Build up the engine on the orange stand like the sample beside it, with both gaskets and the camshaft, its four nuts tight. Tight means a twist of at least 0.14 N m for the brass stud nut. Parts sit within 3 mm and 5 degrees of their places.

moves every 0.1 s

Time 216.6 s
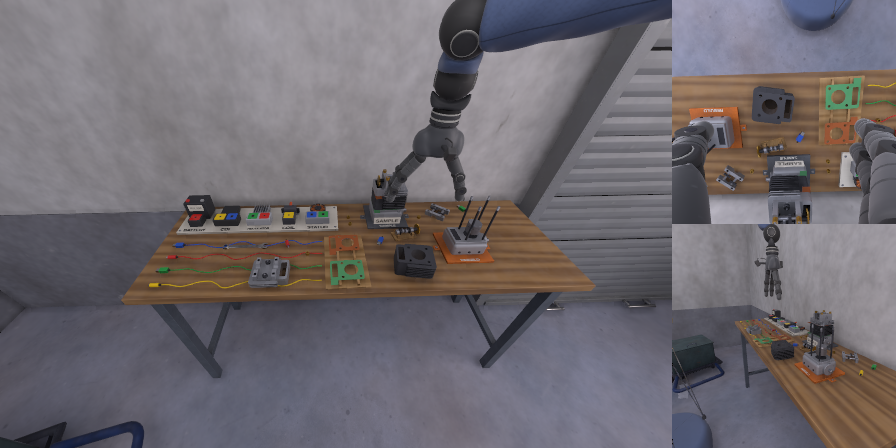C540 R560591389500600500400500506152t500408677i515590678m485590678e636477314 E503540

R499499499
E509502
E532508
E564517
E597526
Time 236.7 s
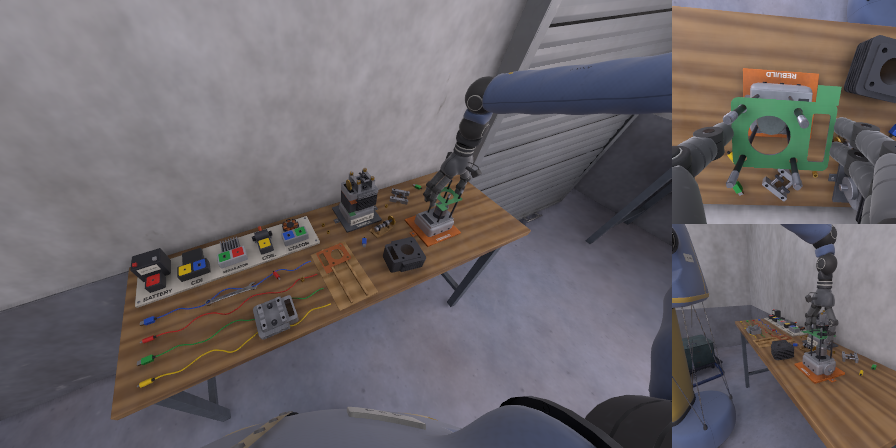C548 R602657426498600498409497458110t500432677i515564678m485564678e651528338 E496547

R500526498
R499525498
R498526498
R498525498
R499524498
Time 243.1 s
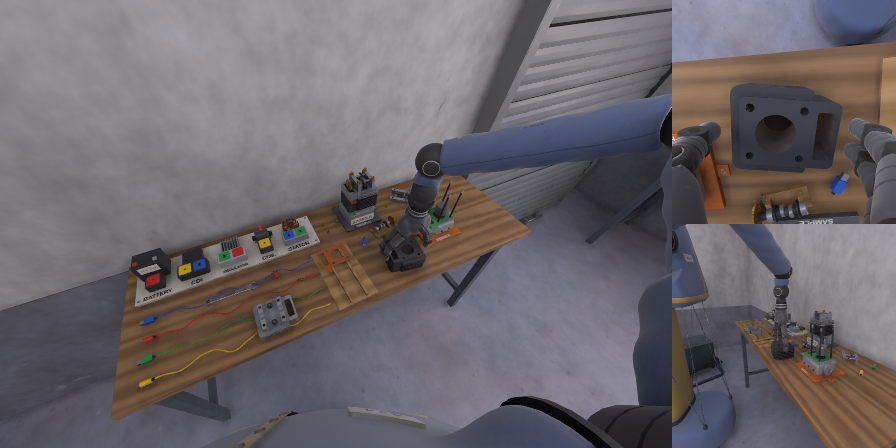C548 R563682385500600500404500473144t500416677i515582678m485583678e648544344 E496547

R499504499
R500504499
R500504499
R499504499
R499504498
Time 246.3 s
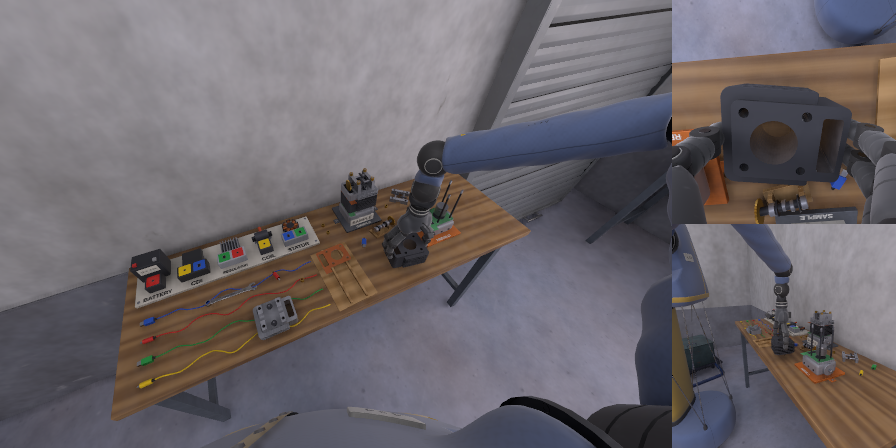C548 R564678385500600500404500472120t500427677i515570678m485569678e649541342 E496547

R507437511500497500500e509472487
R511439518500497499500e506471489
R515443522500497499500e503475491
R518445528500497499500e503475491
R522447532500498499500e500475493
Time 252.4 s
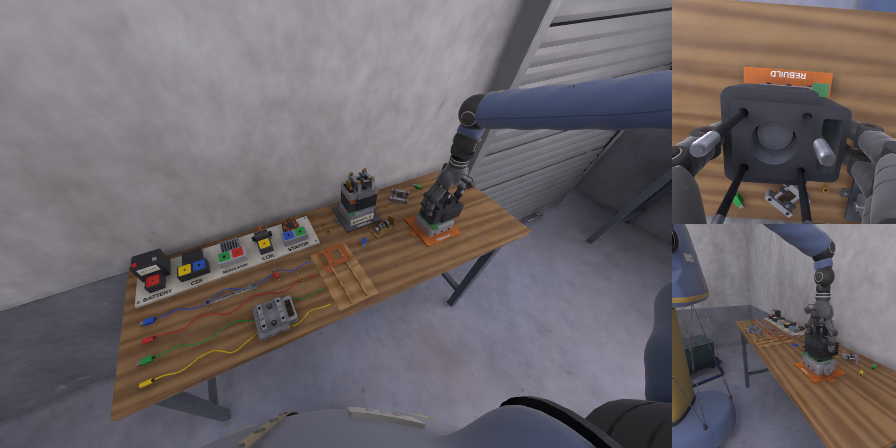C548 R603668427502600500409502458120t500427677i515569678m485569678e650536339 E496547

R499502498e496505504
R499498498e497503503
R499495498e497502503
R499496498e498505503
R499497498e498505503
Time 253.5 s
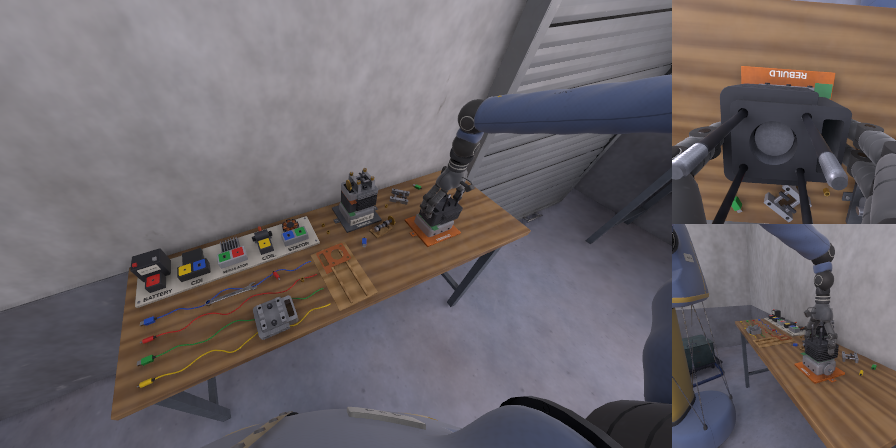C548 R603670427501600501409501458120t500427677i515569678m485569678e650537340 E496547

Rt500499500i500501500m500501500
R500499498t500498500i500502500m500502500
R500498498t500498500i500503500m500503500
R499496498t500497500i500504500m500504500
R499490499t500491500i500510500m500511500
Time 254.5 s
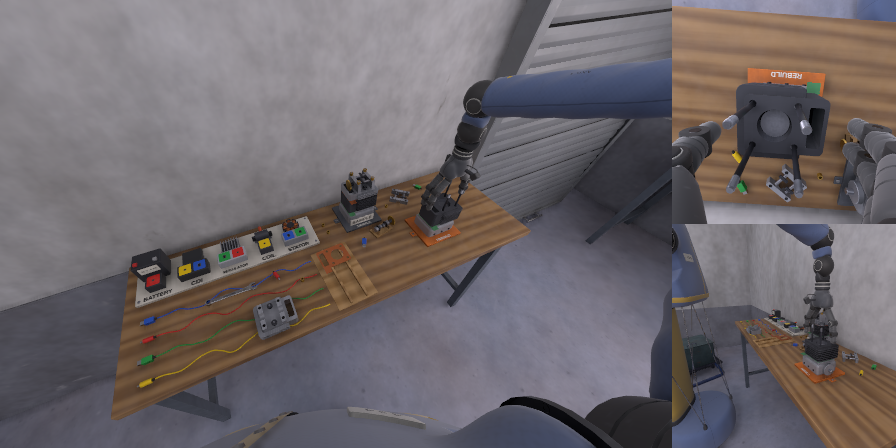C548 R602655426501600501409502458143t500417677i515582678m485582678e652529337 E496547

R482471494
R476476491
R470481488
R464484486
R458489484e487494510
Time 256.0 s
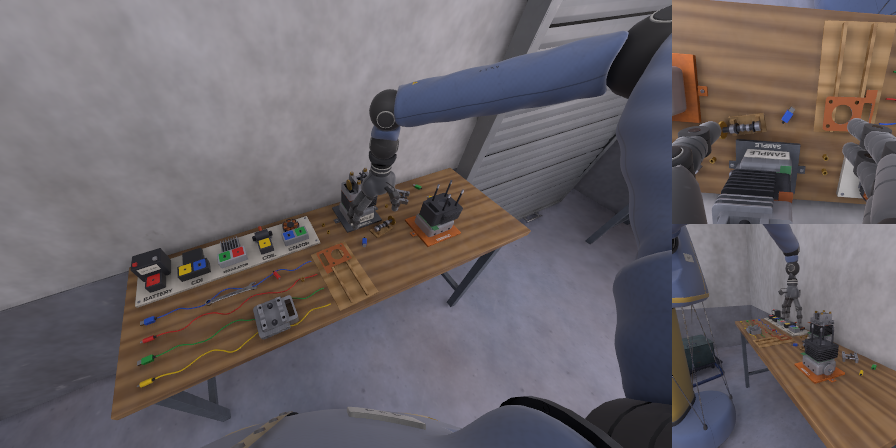C548 R531656399501600500410501457143t500416677i515581678m485582678e621528359 E496547

R451527481500499501500e465522520
R452530481e464524519
R454531482e465526517
R459533484e466527515
R466534486
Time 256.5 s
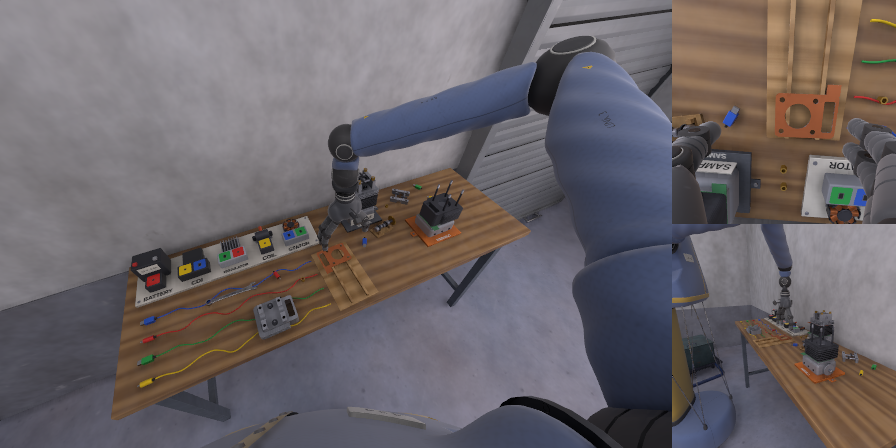C548 R508671391501600500410501457143t500417677i515582678m485582678e600540369 E496547

R474533489
R483531493
R491524496
R496516497
R499507499
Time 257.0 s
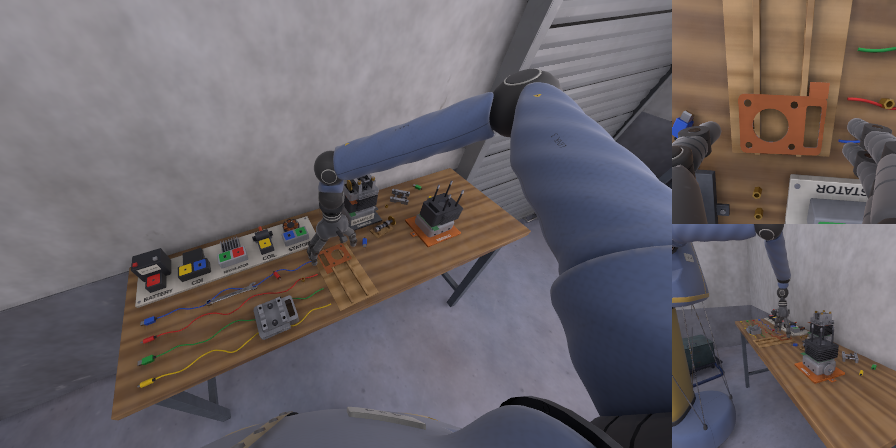C548 R498688387501600500410501457143t500417677i515581678m485582678e592552372 E496547

hold
hold
hold
R500500499t500506500i500495500m500492500e500500500
R501502498500499501500m500490500e503500499
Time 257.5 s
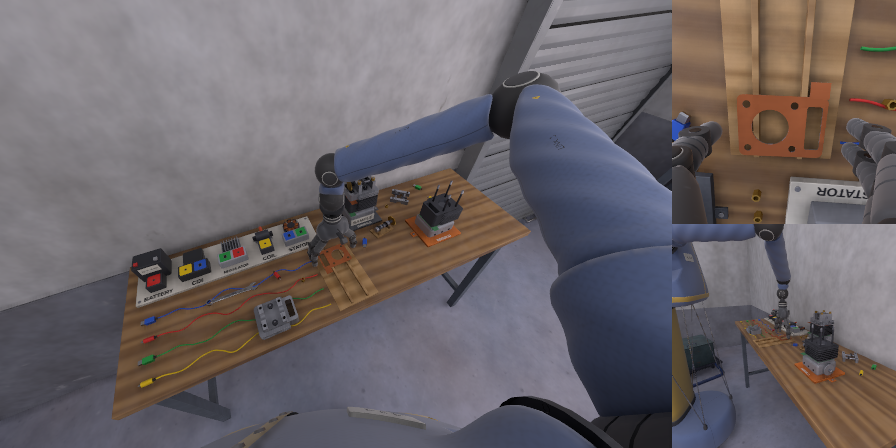C548 R498690387500600500410500456136t500420677i515579678m485578678e592553372 E496547

R501504498i500495500m500495500
R501504499499499501500t500502500i500495500m500496500
R500503500t500501500i500495500
R500504499500499500500t500502500
R499504498t500503500
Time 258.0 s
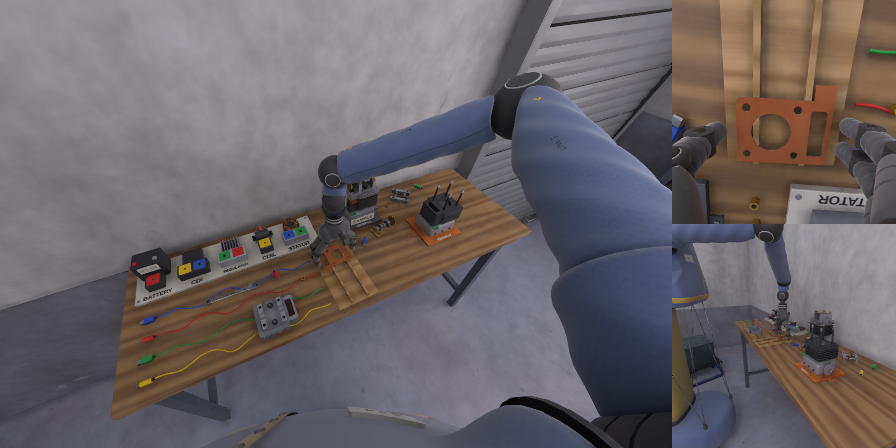C548 R499692387499600499411499455126t500424677i515572678m485572678e593553372 E496547

R499504498t500501500m500499500
R499505499t500506501i500494501m500494501
R499505499t500501500i500499500m500499500
R500504499t500505501i500496501m500496501
R500504500t500499499i500503499m500503499
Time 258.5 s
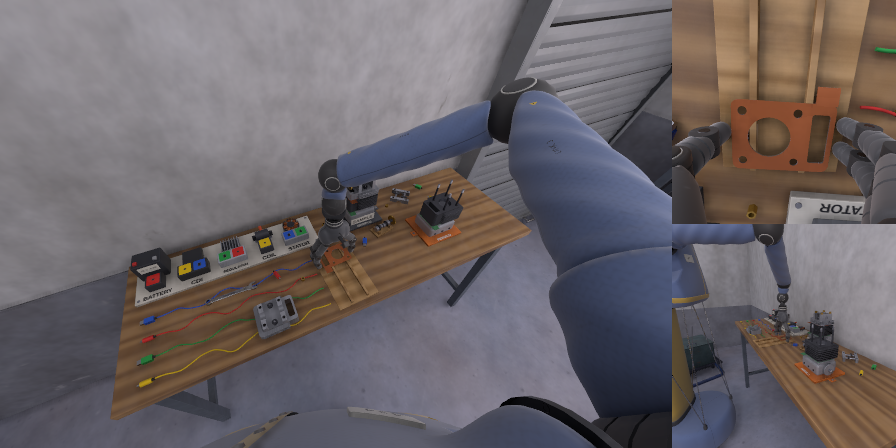C548 R499695386499600499411499455119t500428677i515570678m485569679e592555372 E496547

R499499499
hold
Ri500501500
hold
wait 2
Rt500502500i500498500m500497500
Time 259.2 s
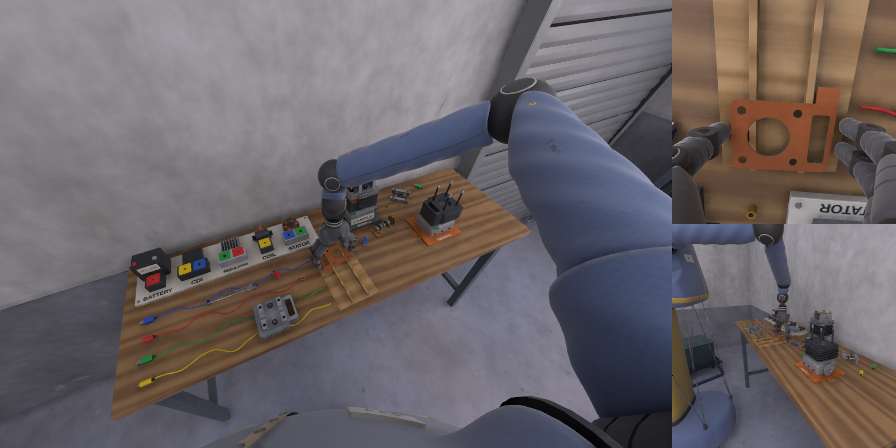C548 R499695386499600499411499455122t500427676i515572678m485571678e592555372 E496547

R500498500t500506500i500494500m500494500
Rt500505500
Ri500494500m500494500
R499499499t500499500i500495500
Rt500500501i500498501m500497501
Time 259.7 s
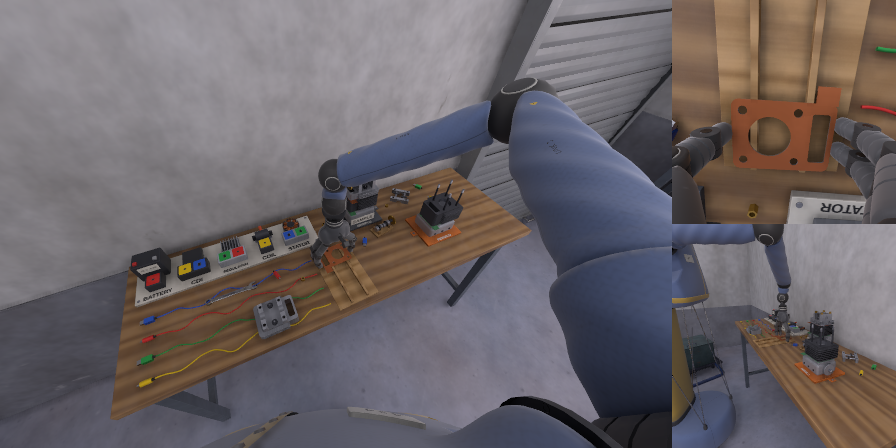C548 R499695387499600499411499455112t500430676i515565678m485565678e593555372 E496547

Rt500504501i500497501m500496501
Rt500507501
Rt500508500i500495500m500495500
Rm500494500
Ri500494500
hold
Rt500507501
hold
R499494499
R499487499
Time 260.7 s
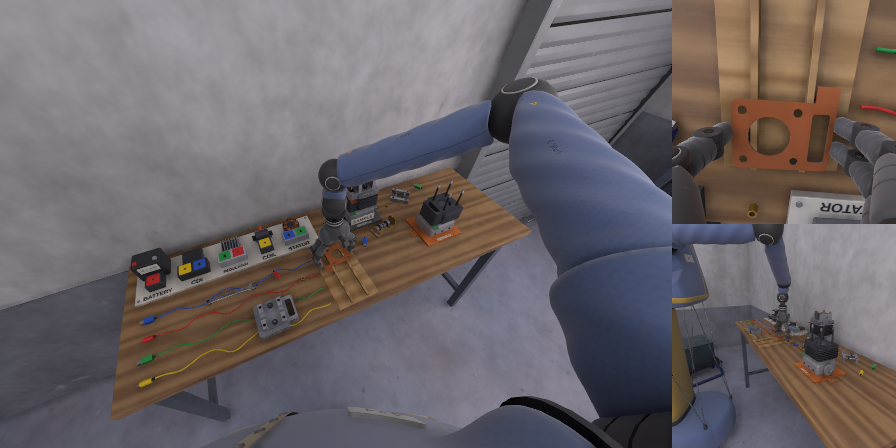C548 R499694387499600499411499455110t500432677i515564678m485564678e593555372 E496547

R502477500
R507469502
R516464506e519477494
R525462510e526473491
R534462514500501500500e533474487
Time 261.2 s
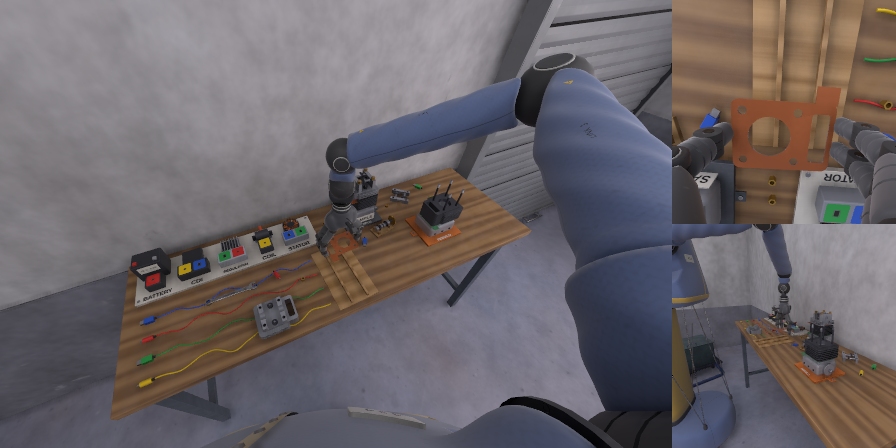C548 R506678390499600500411499455110t500432677i515564678m485564678e602543369 E496547

R541462517e538477484
R546462519e538477482
R548465521e536478481
R549469521499501499500e536483480
R550470521e535484479
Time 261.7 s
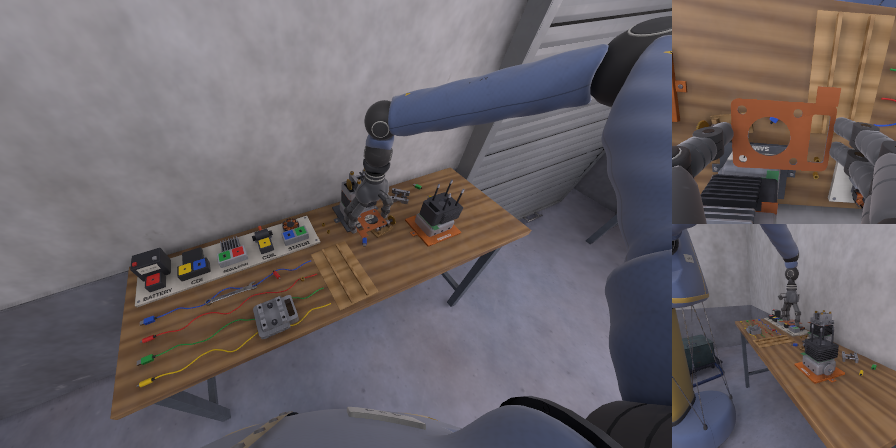C548 R529660400498600500410498455110t500432677i515564678m485564678e623531358 E496547

R551472521e532486479
R552474522500501499500e530487479
R553476522e527489480
R554476523e524490481
R554478522e522493482
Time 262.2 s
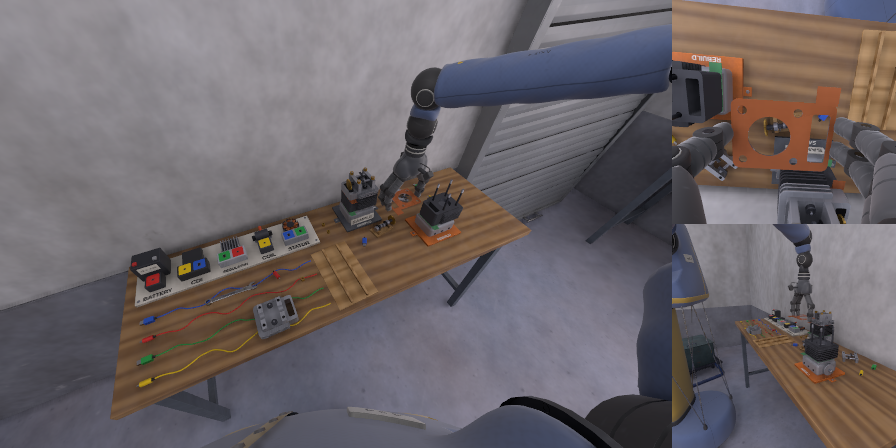C548 R561645414498600499410498457110t500432677i515564678m485564678e639523346 E496547

R553480522500501499500e519495484
R554482523e516496486
R555485523e512496489
R550490521501501499500
R543495518
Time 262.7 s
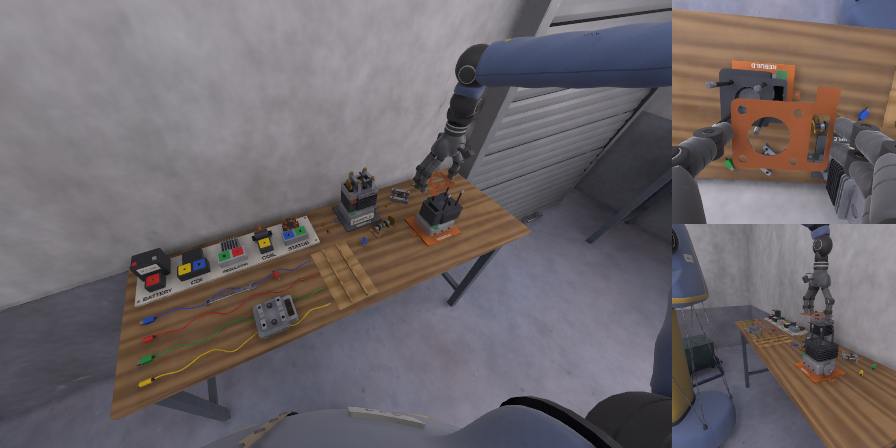C548 R588637426498600499410498457110t500432677i515564678m485564678e648520338 E496547

R530503512
R516508506
R506507502
hold
hold
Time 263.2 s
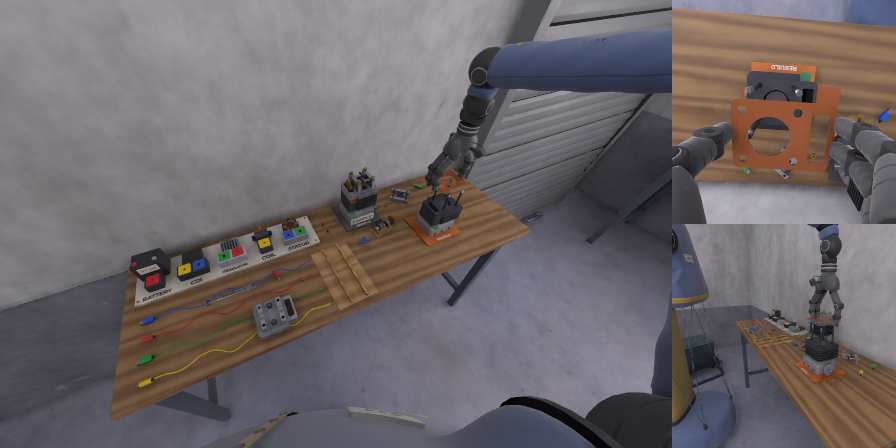C548 R600640431499600499409499458110t500432677i515564678m485564678e650523338 E496547

hold
R501498493
R502499488500500499500
R502502488
R501505491
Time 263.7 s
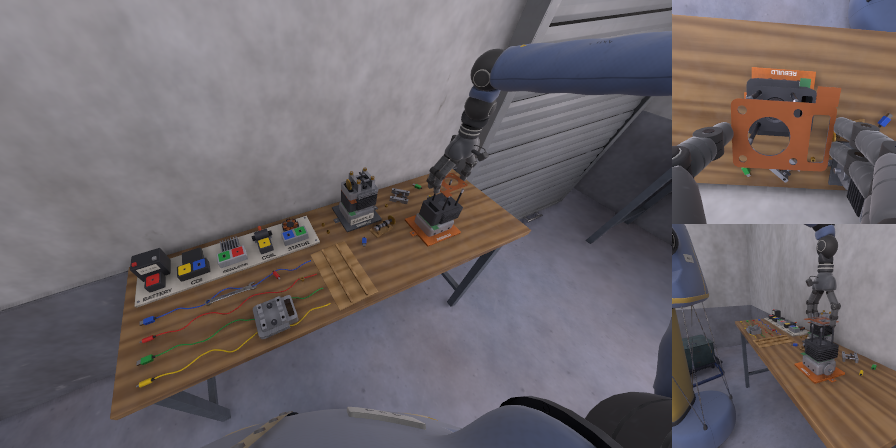C548 R601640428500600500409500458110t500432677i515564678m485564678e652523336 E496547

R500506495
R499504498e497501503
R499502499e496501504
hold
hold
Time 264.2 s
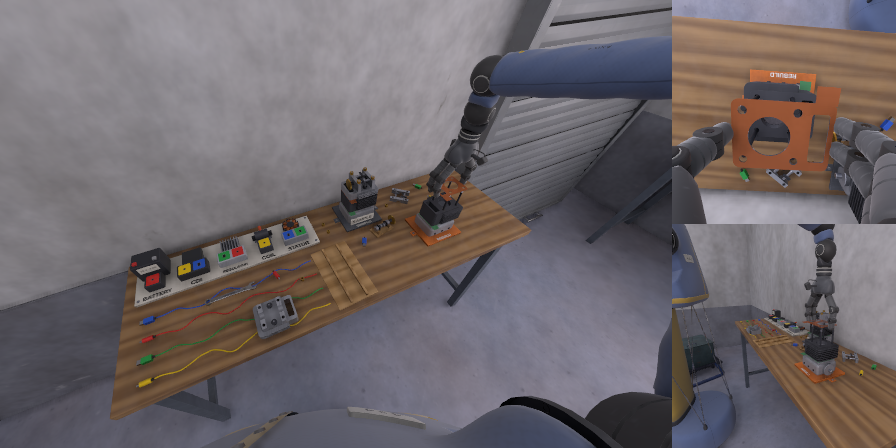C548 R602643426500600499409500458110t500432677i515564678m485564678e652523336 E496547

R499497498500500500500
hold
R499498499
R499499499
R499500499
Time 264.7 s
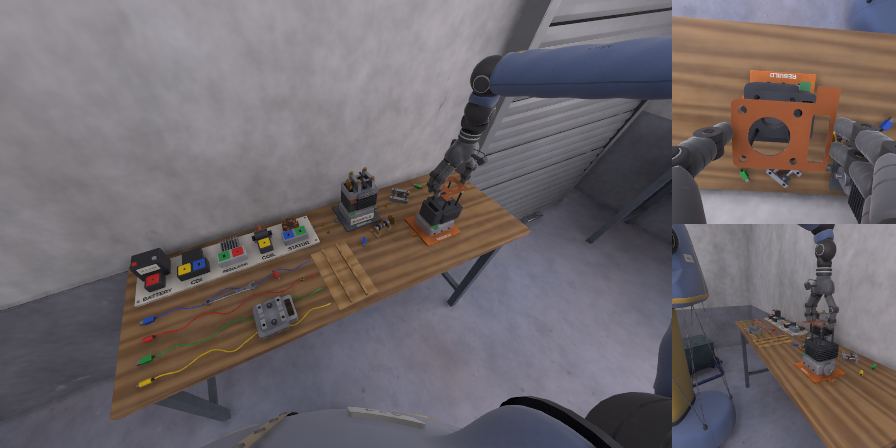C548 R602643426500600499409499458110t500432677i515564678m485564678e652523336 E496547

R499500499
R499501499
R499502499
R499502498
R499503498
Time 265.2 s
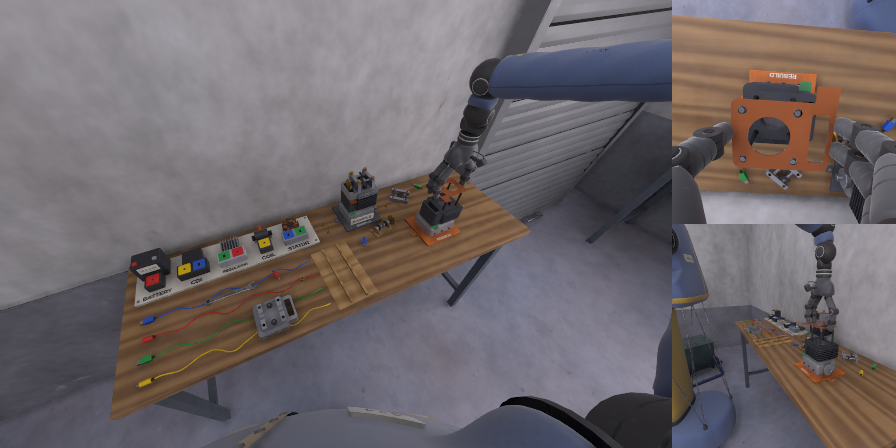C548 R602645426500600499409499458110t500432677i515564678m485564678e652524336 E496547

R499502499
R500500499
hold
hold
R498499499
R498506499
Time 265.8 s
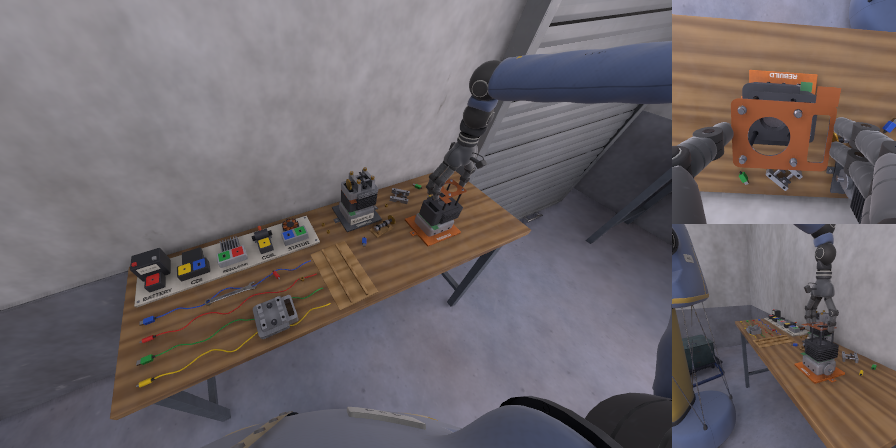C548 R602646426500600499409499458110t500432677i515564678m485564678e652525336 E496547

R498514499500500499500
R499522499501500498500
R499526499
R499525498501500499500e496514507
R499519498501500499500e496510506
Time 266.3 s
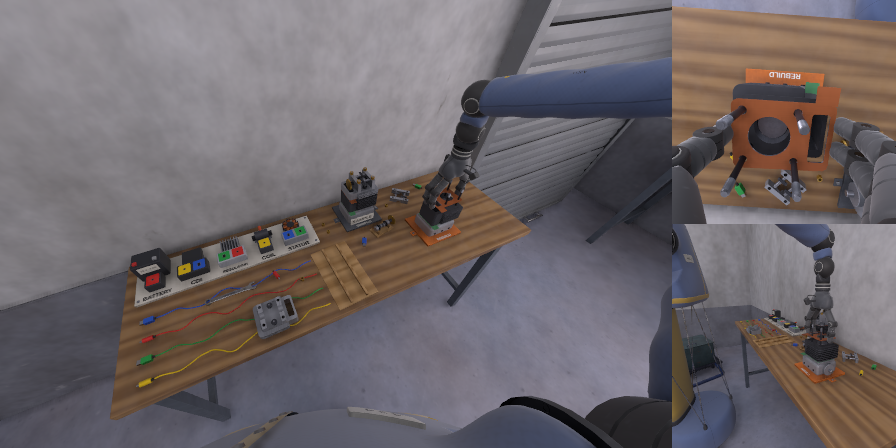C548 R602659426502600500409502458110t500432677i515564678m485564678e651531339 E496547

R498513498501500499500e496507505
R499507498e498507503
R499502499
hold
hold
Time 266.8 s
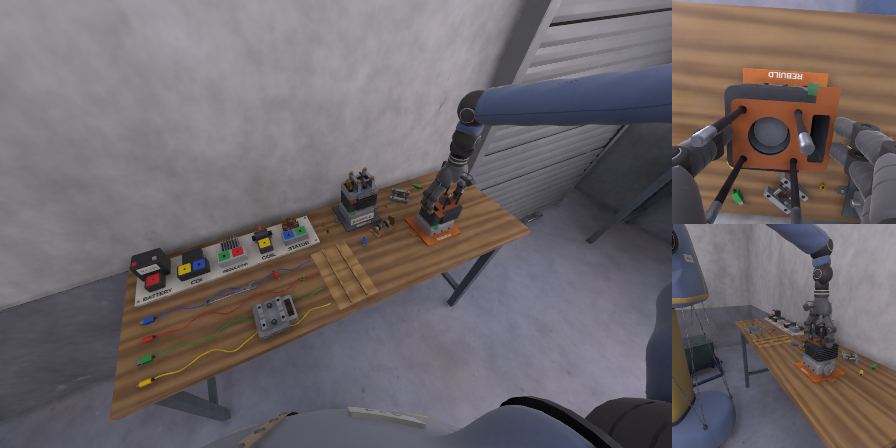C548 R602664426503600501409503458110t500432677i515564678m485564678e650533340 E496547

Rt500505500i500496500m500496500
R499498499t500502500i500499500m500499500
R499497499t500499500i500501500m500501500
Rt500498500i500502500m500502500
R499496498t500497500i500503500m500503500
R499495498t500496500i500505500m500504500
R499490499t500489500i500512500m500512500
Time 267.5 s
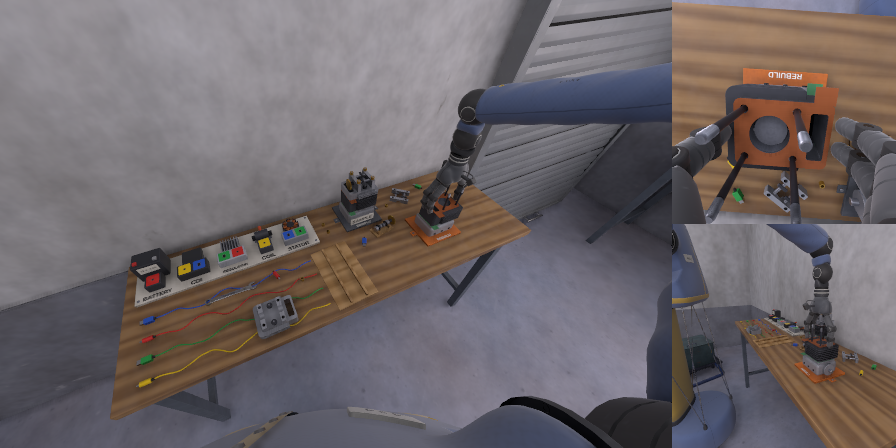C548 R602663426503600501409503458117t500428677i515568678m485567678e650532339 E496547

R498482499t500489500i500515500m500516500
R497473498t500490500m500513500
R495467496
R491466494e499485497
R487468492e497486499
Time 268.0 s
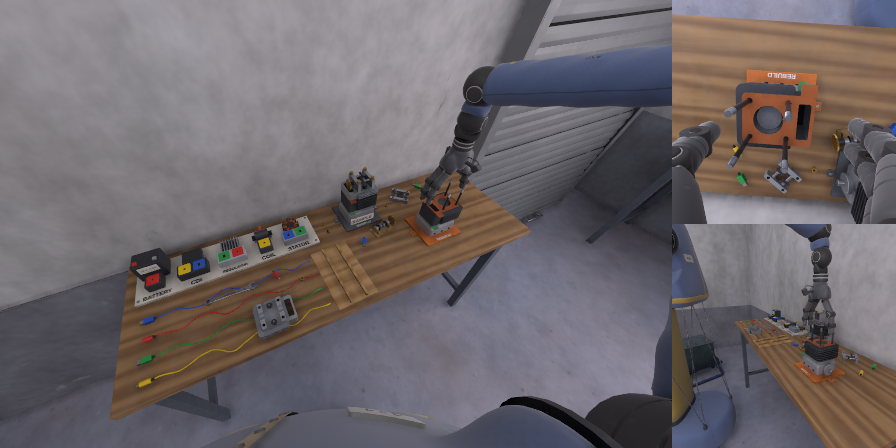C548 R599647425503600501409503458145t500416677i515582678m485583678e652526337 E496547

R483471489e497487499
R479474486
R474477484
R470481481
R466485478
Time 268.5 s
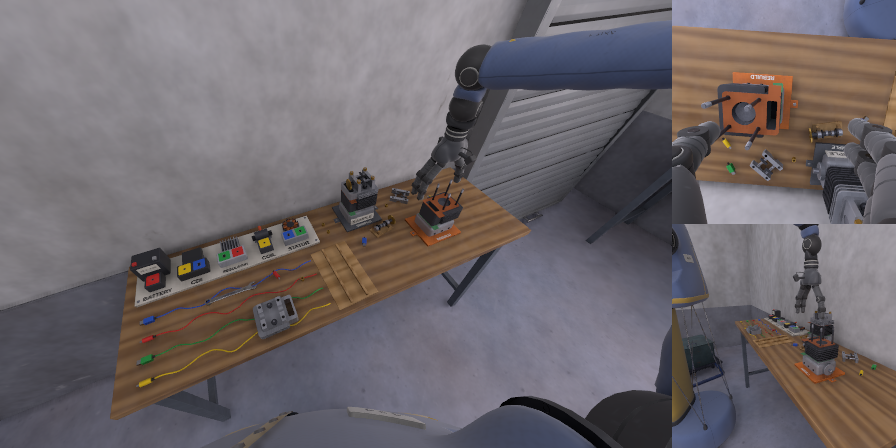C548 R586635416503600501409503458145t500415677i515582678m485583678e651519336 E496547

R462489475e493495505
R457493472499500501500e490495507
R453497469e488498510
R450501467e485501513
R447504466e479493515
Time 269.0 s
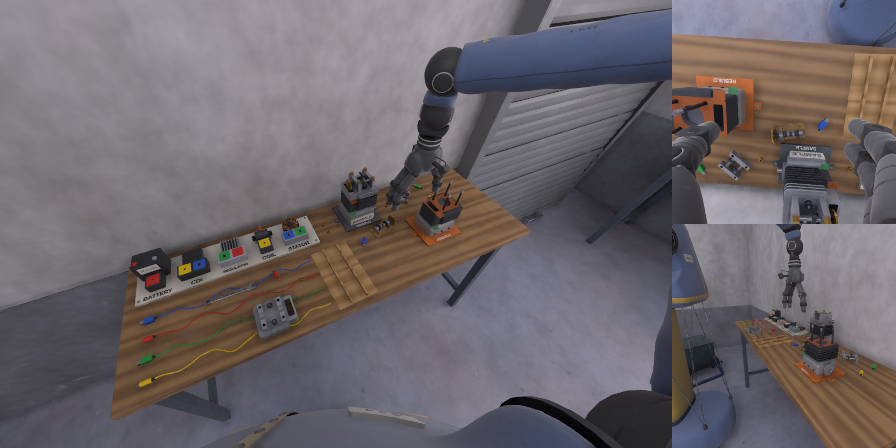C548 R561634400503600501409503458145t500416677i515582678m485583678e645516340 E496547

R447507466e474487516
R448508467e473493518
R449511467e473504520
R450514467e472508521
R449515467e469509522
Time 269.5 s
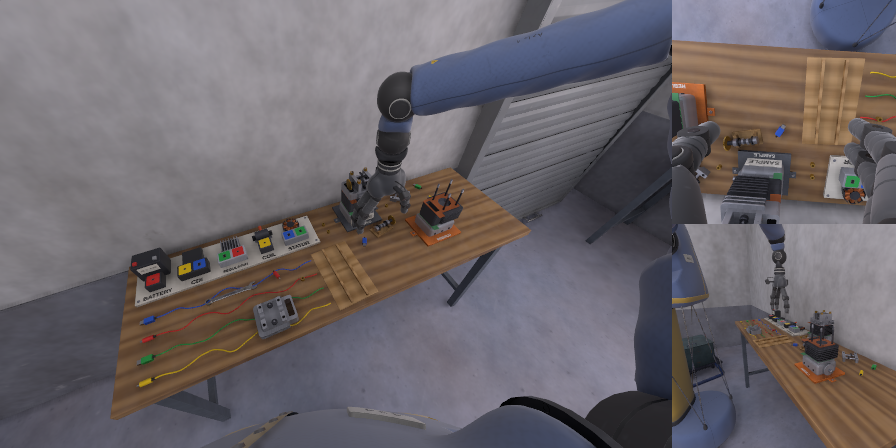C548 R536640384503600501409503458145t500416677i515582678m485583678e628513351 E496547

R449515467e465510523
R450517467499500501500e464514523
R450518468e462515522
R451520468e459515521
R451520468500500501500e456516520
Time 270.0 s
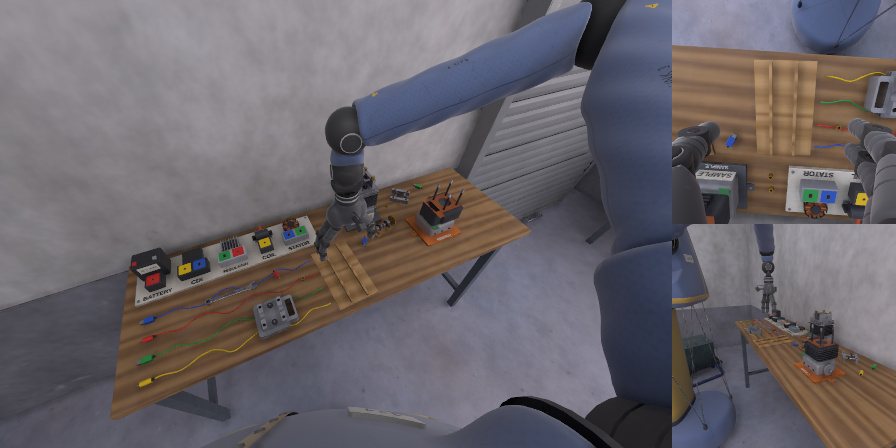C548 R506651364502600500409502459145t500416677i515582678m485583678e604518364 E496547

R451520467e453519519
R451522467500500501500e451522518
R452523469e450523515
R452524469e449525513
R452524468500500501500e448527510
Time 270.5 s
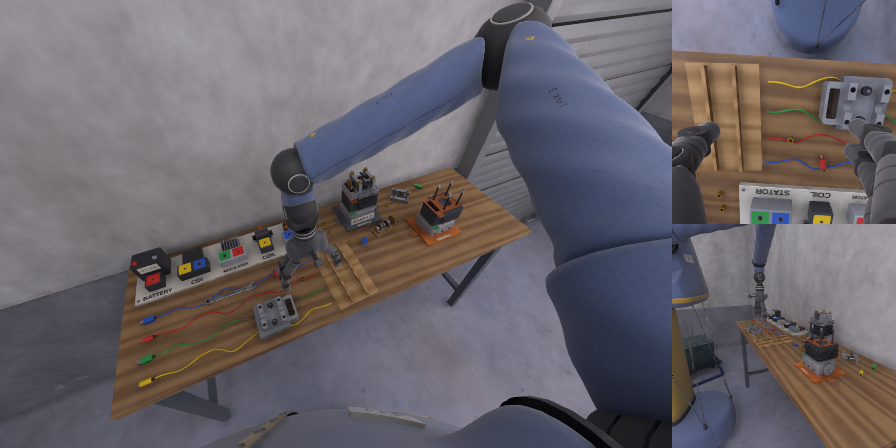C548 R480665347502600500409501459145t500416677i515582678m485583678e574529373 E496547

R452524469e449527508
R454526470500500501500e450528505
R457526471e452528502
R464524476e458527499
R472520481e471522499
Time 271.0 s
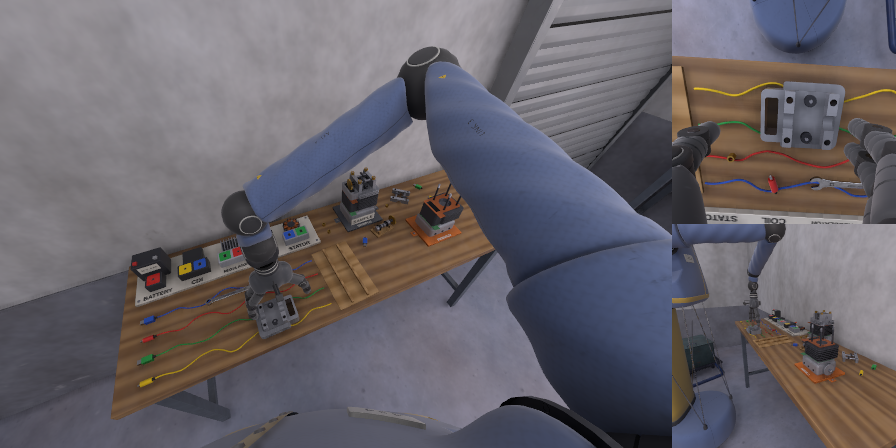C548 R458679332501600500409501459145t500416677i515582678m485583678e545544375 E496547

R483517488e483518499
R492512494e494513500
R497506498e499507500
Re501503500
hold
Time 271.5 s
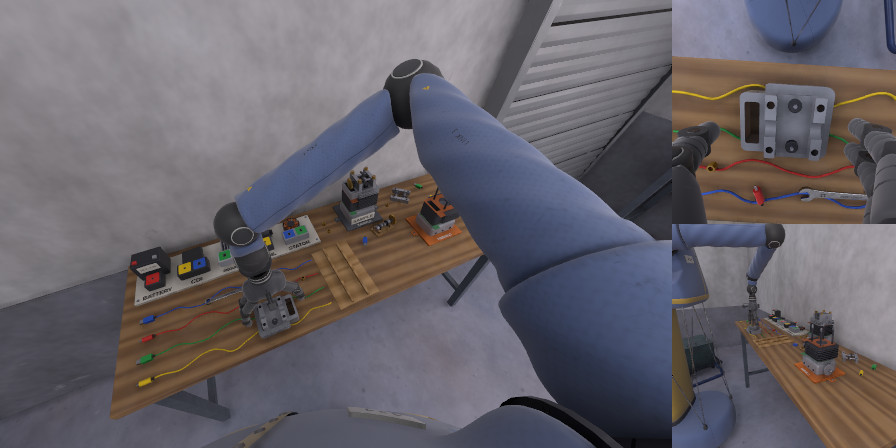C548 R454683330500600500409500459145t500416677i515582678m485583678e539548374 E496547

hold
hold
R499501498
R498504498
R498505498
R498504497500500501500
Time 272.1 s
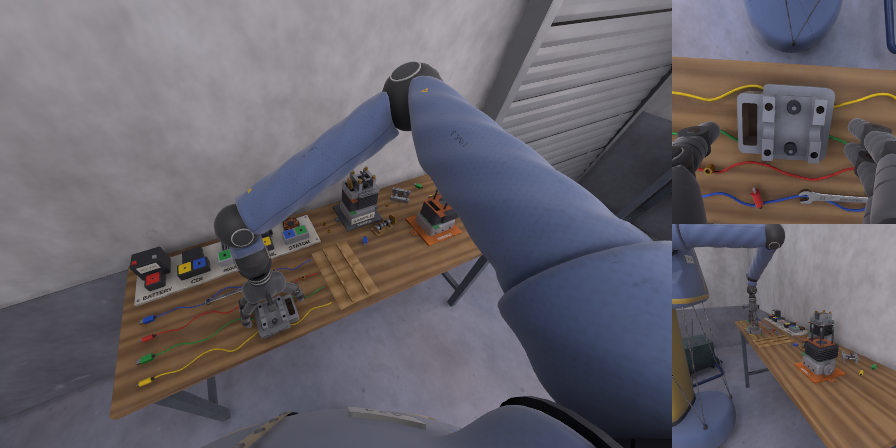C548 R454684330500600500409500459145t500416677i515582678m485583678e538550375 E496547

R498504498
R499505499
R499505499
R499504499
R499504499
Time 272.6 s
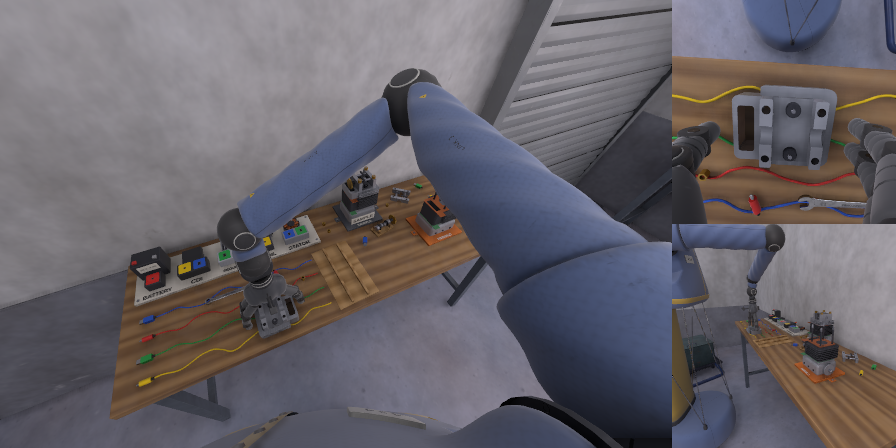C548 R454687330499600500409499459145t500416677i515582678m485583678e539552375 E496547

R499505498
R499505498
R499505499
R499505500
R499504499
